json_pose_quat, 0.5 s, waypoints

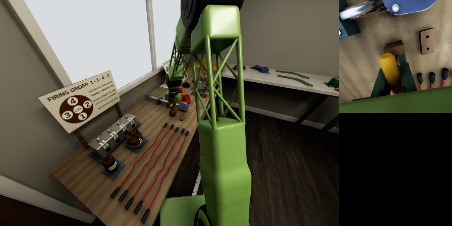R 723 112 60, 0 0 -100, -53 -85 0, 17. Base. Head -4 40. Camera 25 189 605, 77 -6 -64, -7 -100 0
{"arm": {"position": [0.723, 0.112, 0.060], "rotation": [0.001, 0.962, -0.274, 0.001], "gripper": 0.017}, "base": [0.000, 0.000, 0.000], "head": [-0.072, 0.693]}

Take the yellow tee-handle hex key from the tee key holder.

{"arm": {"position": [0.723, 0.112, 0.079], "gripper": 0.001}}
